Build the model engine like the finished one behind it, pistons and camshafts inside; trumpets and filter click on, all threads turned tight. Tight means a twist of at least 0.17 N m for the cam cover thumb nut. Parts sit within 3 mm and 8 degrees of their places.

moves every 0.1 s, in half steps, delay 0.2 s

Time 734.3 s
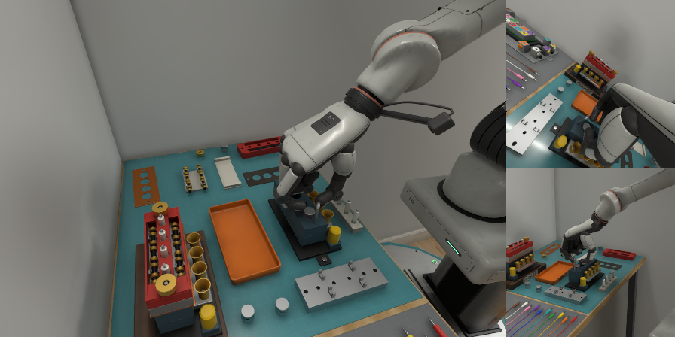C537 R527593349500600500405500469007t525547655i525587657m509563604r486558592l470556584e648488390

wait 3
R500500500
hold
hold
Rt500501500i500498500
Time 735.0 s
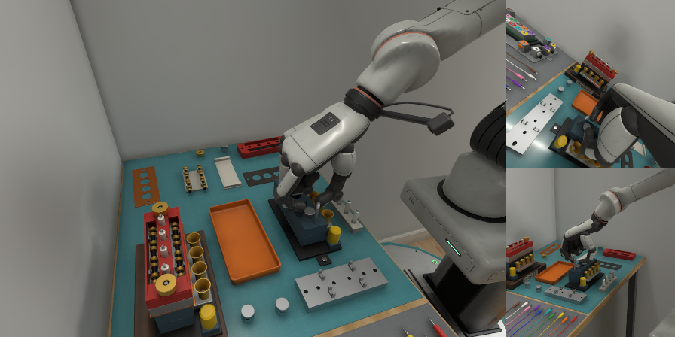C537 R527594349501600500405501469006t525547655i525587657m509562605r486557594l469555584e648488390

Rt500505500i501495500
hold
Rt500504500i501495500
Rt499503500i500495500
Ri500495500
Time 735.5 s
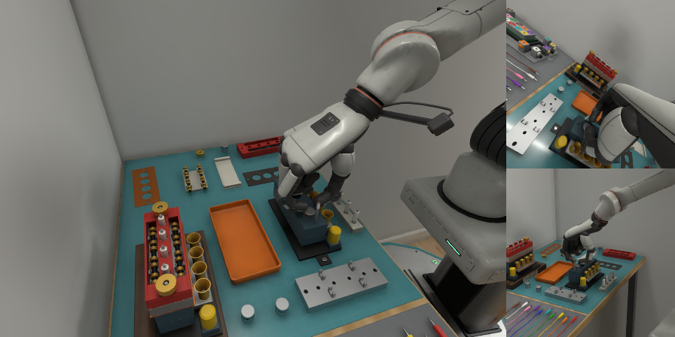C537 R527594349500600500405501469000t525552655i526582657m509562605r486557594l469555584e648488390

Rt500503500i500495500
Rt501504500i501495500
Rt500504500
R500504503t500504500
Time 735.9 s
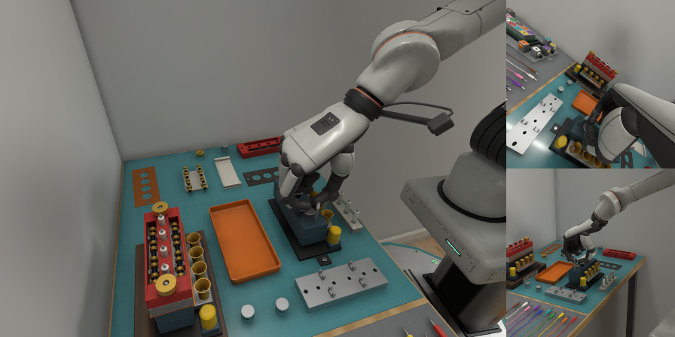C537 R527594349500600500405501469000t524555655i526576657m509562605r486557594l469555584e648488390

R500508503t500502498i500497498l501500500
R501510502t500502498i500496498m500500497r500501497l501500498
R501510502m500500495r500500496l501501496
R501510502r500500496
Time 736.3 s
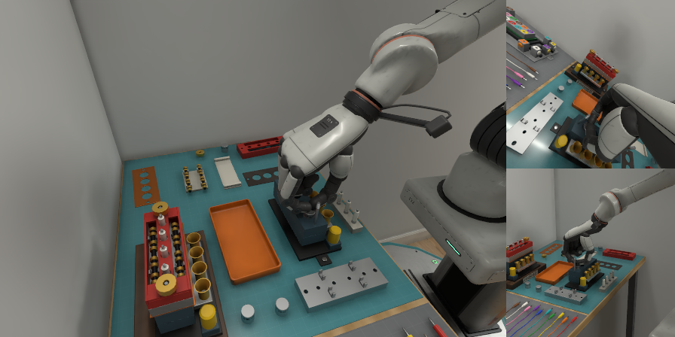C537 R527595349501600500405501469000t524557654i526574657m509562604r486557593l470556584e647488390

R501512502m500500496r500501496l500501497
R501516502t501503499
R501518502t501507497i501494497m500500497r500501497l500500498
R503518503t502511495i502490495m500500496r500501497l500501497
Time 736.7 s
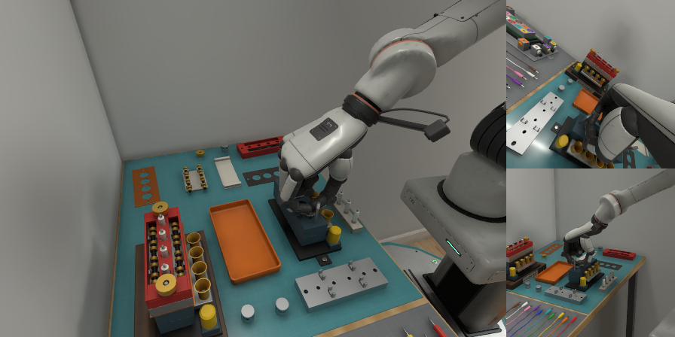C537 R526597349500600500405500469000t524557654i527573656m509562599r486558588l470557579e646488390

R504518502m500500496r500501496l501501497
R503520500m500500496r499501496l501501497
R503520500m500500496r499501496l500501497
R504520502m500501496l500501497
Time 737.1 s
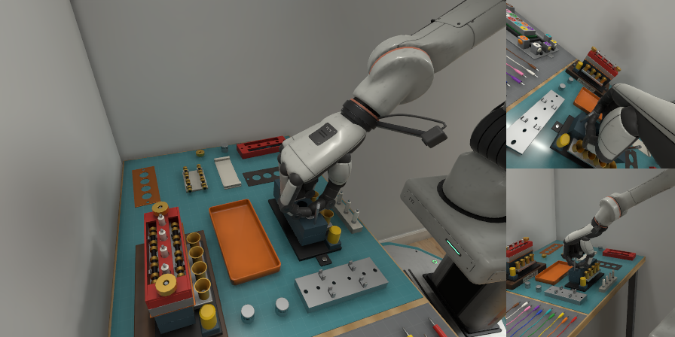C537 R526599349500600500405500469000t524557653i527572655m510562594r486559583l470558576e645488389

R503526503r500502498l500501498
R504530502m500502498r500502498
R498500501500500500500
R501500502502500499500
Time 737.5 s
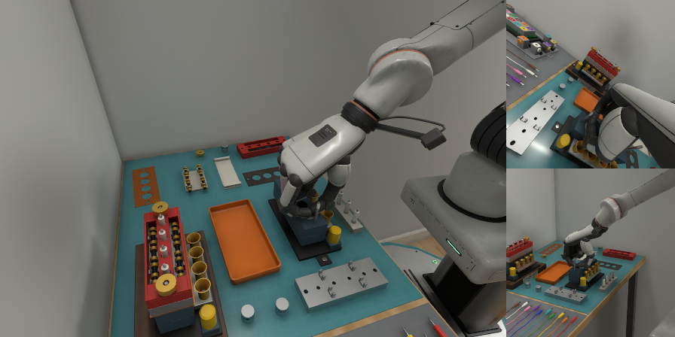C537 R526599349499600499405499469000t524557653i527571654m510564590r486561580l469559573e645488389

hold
hold
hold
hold
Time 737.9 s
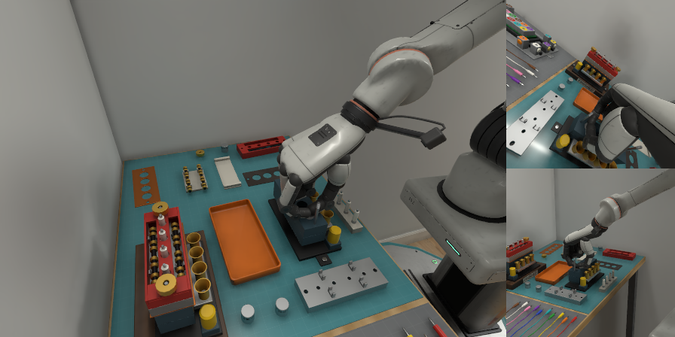C537 R526599349499600500405499469000t524557654i527572655m510564589r486561580l469560573e645488389

R504502502500500497500
R506500501t501509496i501493496m500500498r500501498l500501498
R503498500502500499500t501504498i501498499m500501496r500501497l500501497
Rt500500499i500501500m500500499r500501499l500500499
R501498502m500499504r500499503l501498503
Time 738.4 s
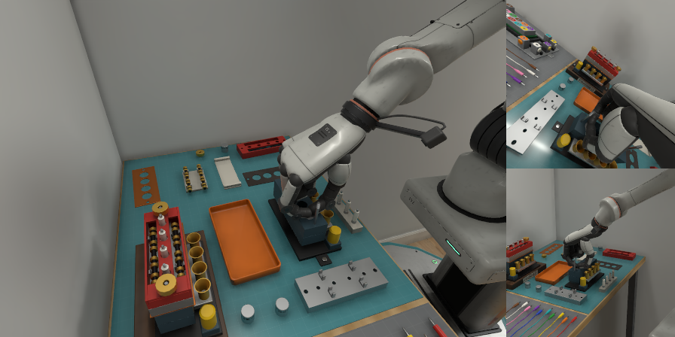C537 R527599349500600500405501469000t524557654i527573656m510565587r486562578l468560571e645488389

Rm499498507r500498505l502498505
Rm499498507r500498505l502498505
R500494500t500501500m500500503l501499502
R500466500500502500500t500496501i499504501m500500503r500499503l500499502
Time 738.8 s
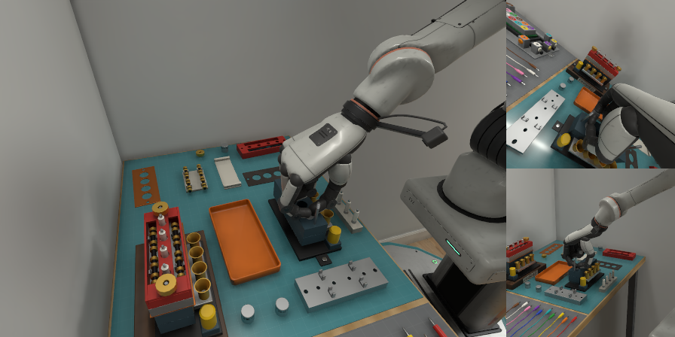C537 R527599349501600501405501469000t524556653i527574656m509563593r486560583l469558575e645488389

R499436498500508500500t500488502i498514501m500501505r499501505l501497504
R495414488500520500500t500484501i498519500m500501507r499501506l501498508
R494408477500530500500m500502505
R487432459500534500500i499507500m500500503r500500503
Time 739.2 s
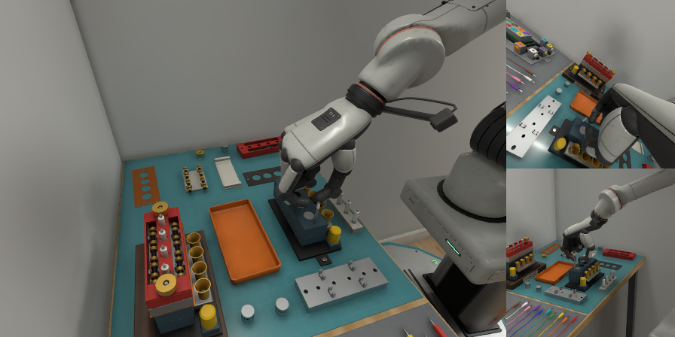C537 R526587347501600500403501476009t524545655i525588657m509563599r485560588l470555580e650488391

R479472442502538499500m500498505r500499502l500500502
R473500429502540499500
R472526425500542500500t500501500i500499500m500499502r500499501
R474552423500546500500r500499501
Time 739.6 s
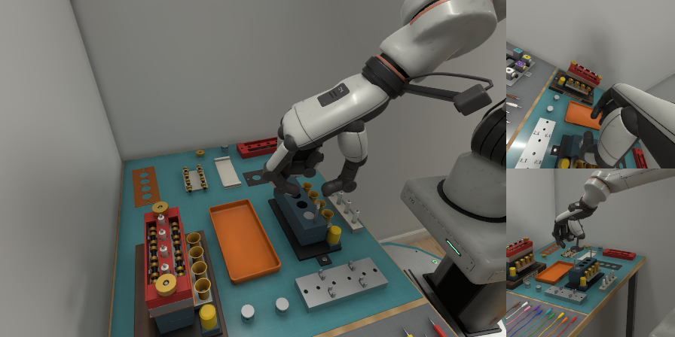C537 R522578336501600500400501505018t524539655i524595657m509562605r485559592l469555585e642488388

R476570429500546500500r500499501
R476580432500544500500r500499501
R480578444500536500500r500499501
R486572455498528501500
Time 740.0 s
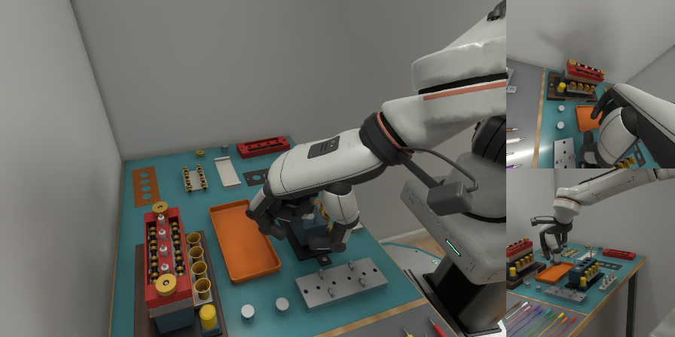C537 R516592320501600501408501539017t524540655i524594657m509562605r485558593l469555585e623492373

R492558471498518501500
R493548482
R496530493498502501500
R500510497
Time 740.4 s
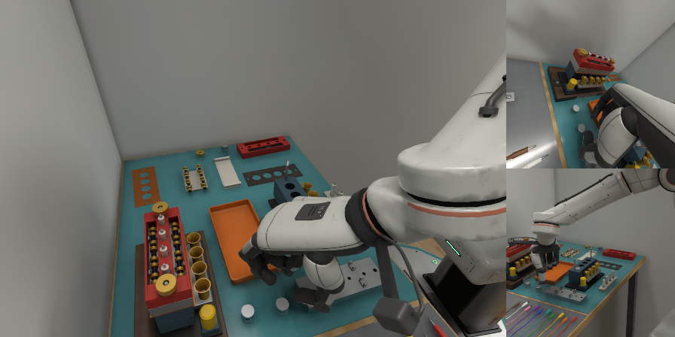C537 R513606312501600501415501552017t524540655i524594657m509562605r486558594l469555585e613498362

hold
hold
R501498504
hold
hold
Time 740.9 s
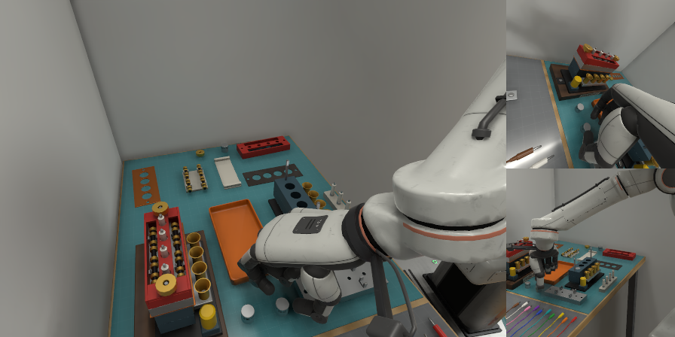C537 R513608311501600500415500553017t524540655i524594657m509562605r486558594l469555585e612498361

R501496504
hold
hold
R503500503
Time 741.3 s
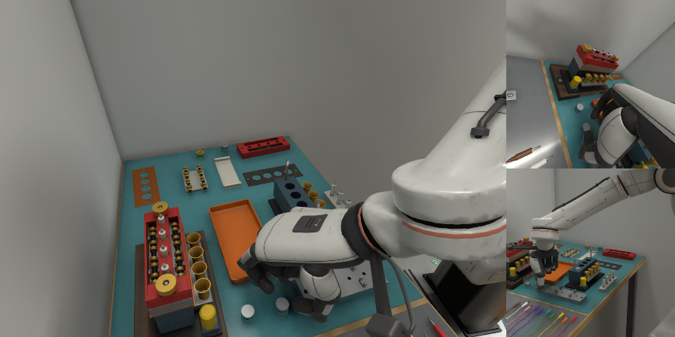C537 R513608312501600500415500553017t524540655i524594657m509562605r486558594l469555585e613498362

R500512503
R498524501
R500518503
hold
R503496503500500500500
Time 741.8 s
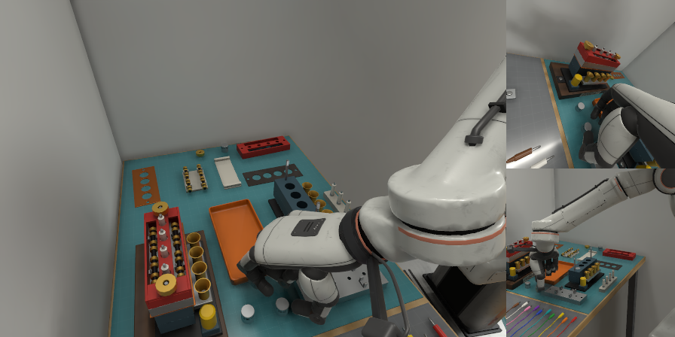C537 R513611312501600500415501553017t524540655i524594657m509562605r486558594l469555585e611499360

hold
Rt500502500i500498500
Rt501504500i501496500
Ri501496500
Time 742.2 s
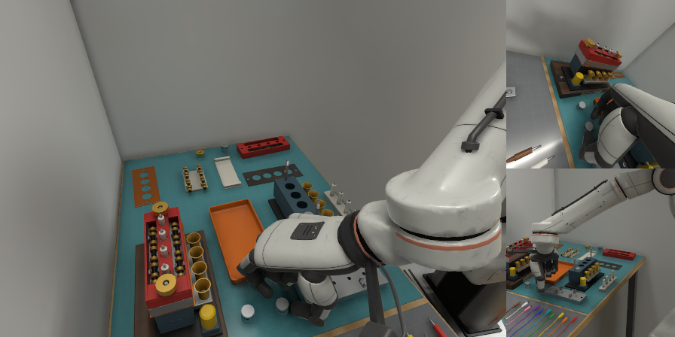C537 R513611312501600501415501552016t524540655i524593657m509562605r486558594l469555585e611499360

Rt500503500i500496500
Rt500502500i500496500
Rt500502500i500496500
Rt500503500i501495500m500500501
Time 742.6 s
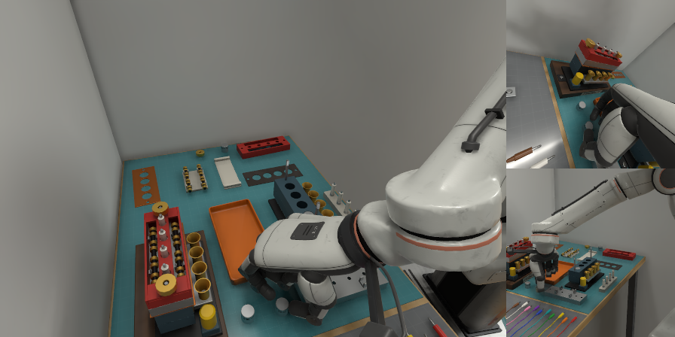C537 R513611312501600501415501552009t524545655i525588657m509562605r486558594l469555585e611499360

Rt500503500i501495500
Rt500504500i501495500
Rt500504500i500495500
Rt500501499i500498499m500500499
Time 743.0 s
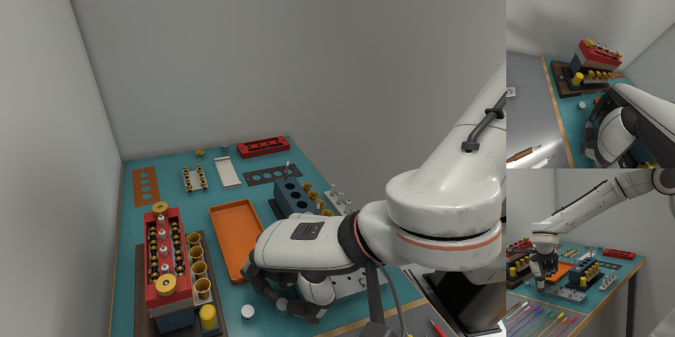C537 R513611312501600501415501552004t524547655i526583657m509562606r486558594l469555585e611499360

Rt500503497i500496497m500500497r500500497l501501497
R501496504m500500496r500500496l501501496
R502474509500496500500t501506498i501495498m500500495r500500496
R504448517500492500500t501507498i501494498m500500495r500500496l501501496
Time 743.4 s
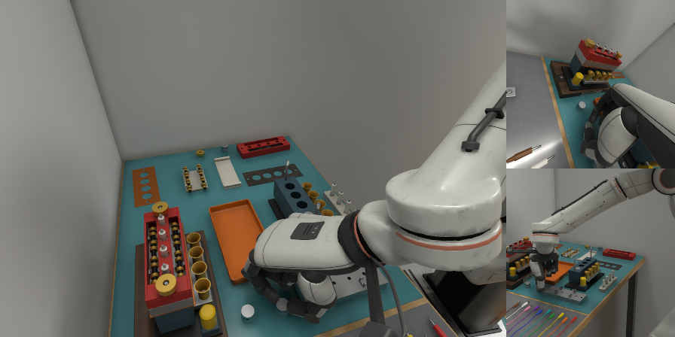C537 R513611312501600501415501553004t524547655i526582656m509562603r486558591l470556582e611499361

R510426541500484500500m500500495r500501496
R517416561500474500500t501508497i501493497m500500496r500501496l500501497
R518414576500464500500i502492496m500500496r500501496l500501497
R522420583500460500500t501509496m500501496l500501497
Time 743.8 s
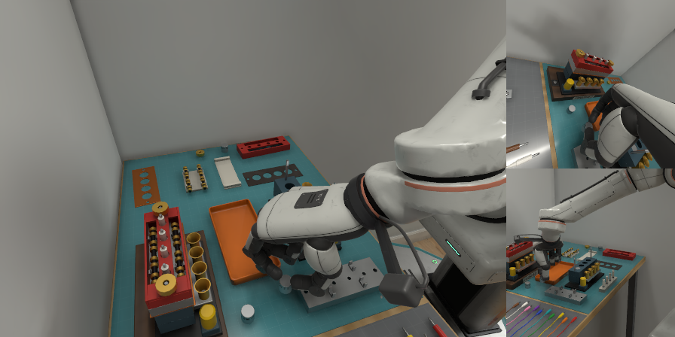C537 R514597320501600501409500541003t524547655i525582657m509562596r486558586l470557578e621493371

R521432586500460500500t501510496i502491496r500501497l500501497
R523440588500460500500i501490495m500501497r500501497
R522458590500462500500
R522478590500466500500t501511495m500501498r499502498l500501498
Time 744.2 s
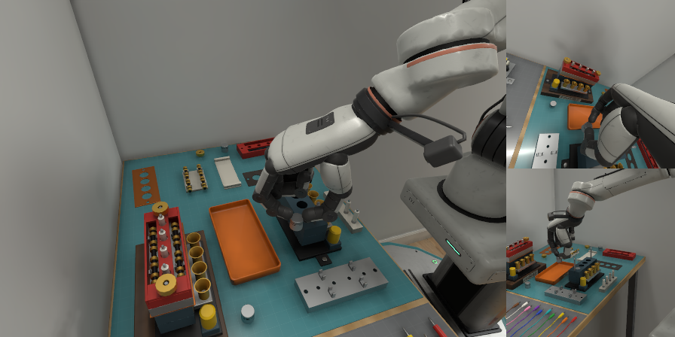C537 R519582338501600501401501511004t524548655i526582657m509563592r486559582l469558574e640488387

R518508576502474499500
R513538554502480499500
R508556532502486499500
R504554517500490500500
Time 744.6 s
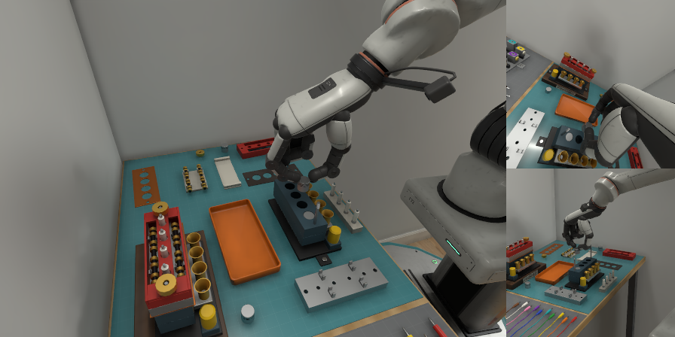C537 R523583354501600500401501490004t524548655i525582657m509564590r485561580l468559572e650488391

R502536506
R501514502
hold
hold
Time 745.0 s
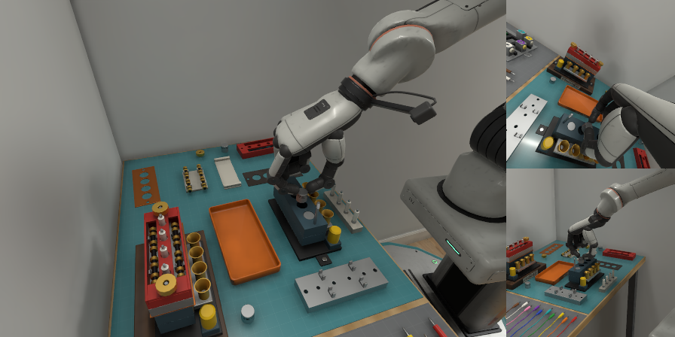C537 R524591356501600500401501485004t524548655i525582657m509564590r485561580l468559572e648488390

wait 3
R502500499
hold
R500500500
hold
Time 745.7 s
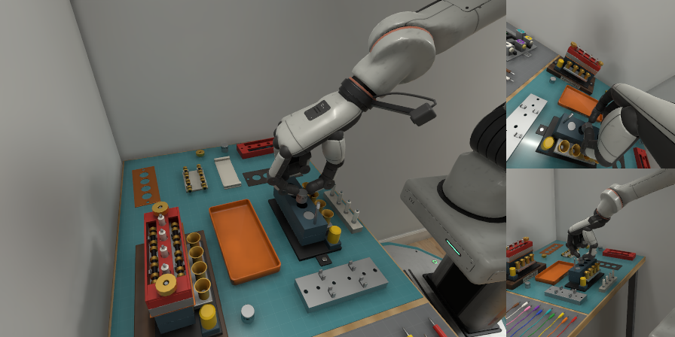C537 R524591356501600500401501485004t524548655i525582657m509564590r485561580l468559572e648488390

hold
R503502500
R507504499
hold
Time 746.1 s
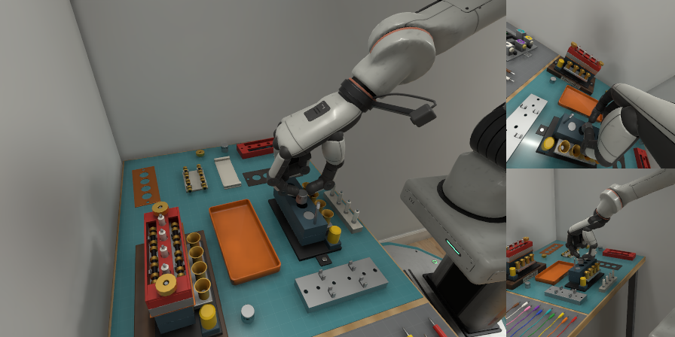C537 R524591356501600500401501485004t524548655i525582657m509564590r485561580l468559572e648488390

hold
hold
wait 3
R500504500
R500508500
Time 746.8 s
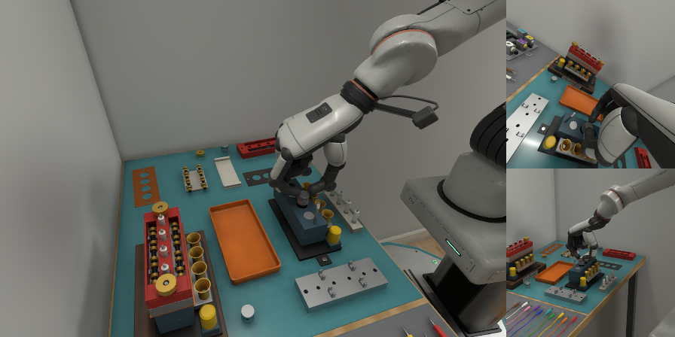C537 R524592356501600500401501485004t524548655i525582657m509564590r485561580l468559572e649488390

R501510502
R501510502
R501510502
R501510502
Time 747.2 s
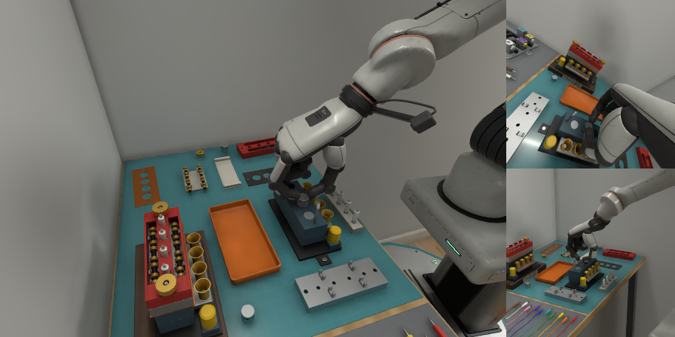C537 R524594356501600500401501485004t524548655i525582657m509564590r485561580l468559572e648488390

R501512502
R501514502
R500498500
hold
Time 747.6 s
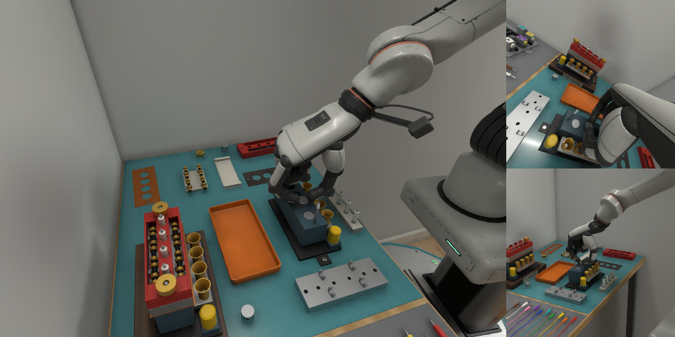C537 R524596356501600500401501485004t524548655i525582657m509564590r485561580l468559572e647488390

hold
R501496502
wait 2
Rt501509496m500500499r500500499
Rt500504498i501496498
